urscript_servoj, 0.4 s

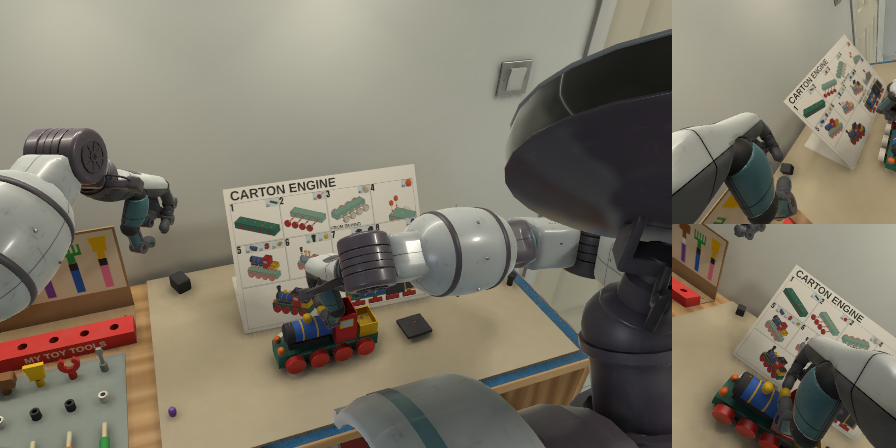R joints 99 24 -82 119 32 -97 85, 643 91 111, 7 0 -100, 100 3 7, 3, tips 24 40 133, 27 72 136, 9 56 78. L joints 103 65 -63 95 90 -67 -4, 779 366 250, -3 -5 -100, -84 54 0, 15, tips 24 -34 133, 26 -83 135, 9 -54 92. Torso joints 420. Base. Camera -66 326 822, 78 -28 -56, -33 -94 2
servoj([1.7245, 0.4185, -1.4391, 2.0854, 0.5636, -1.6952, 1.4889]) # right
rq_move(248) # right
set_thumb([0.024, 0.040, 0.133]) # right
set_index([0.027, 0.072, 0.136]) # right
set_middle([0.009, 0.056, 0.078]) # right
servoj([1.7982, 1.1312, -1.1019, 1.6639, 1.5768, -1.1616, -0.0686]) # left
rq_move(224) # left
set_thumb([0.024, -0.034, 0.133]) # left
set_index([0.026, -0.083, 0.135]) # left
set_middle([0.009, -0.054, 0.092]) # left
set_torso([0.420])
set_base([0.000, 0.000, 0.0000])

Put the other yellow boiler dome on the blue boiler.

servoj([1.7208, 0.4196, -1.4415, 2.0862, 0.5588, -1.6933, 1.4901]) # right
rq_move(255) # right
set_thumb([0.025, 0.046, 0.131]) # right
set_index([0.028, 0.066, 0.133]) # right
set_thumb([0.024, -0.033, 0.134]) # left
